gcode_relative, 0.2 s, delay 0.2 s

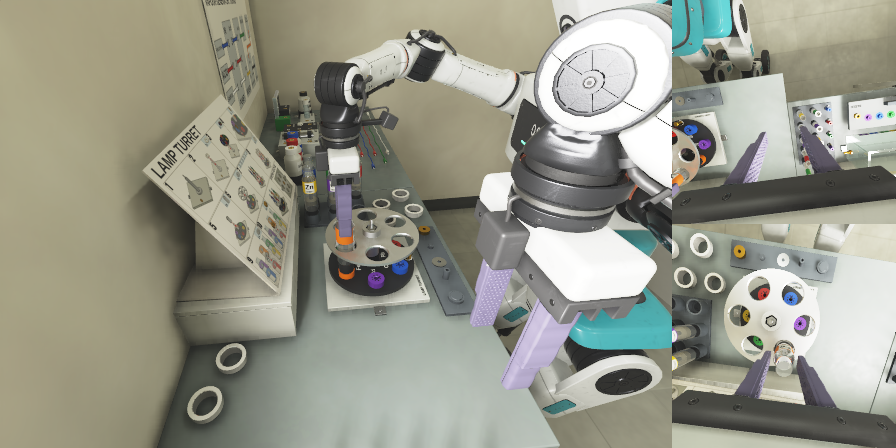R 493 53 177, 0 0 -100, -15 99 0, 48. L 314 368 246, 0 0 -100, -16 99 0, 60. Base. Camera 452 576 547, 9 -81 -58, -100 -7 -5

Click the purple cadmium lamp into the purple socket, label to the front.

T1 G91 G1 X7.2 Y-35.9 Z20.7 A-0.4 B-1.5 C-9.3 S51.8
